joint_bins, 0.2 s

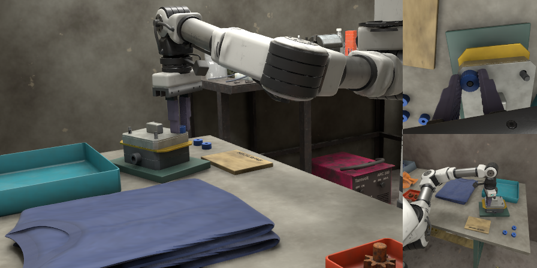R joints -48 96 75 111 79 101 157, 683 -63 98, 1 -1 -100, 67 74 0, 23. Torso joints 582. Base. Camera 696 1056 328, -5 -97 -22, -100 6 -6

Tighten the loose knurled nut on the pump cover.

128 128 128 128 128 128 128 78 128 128 128 128
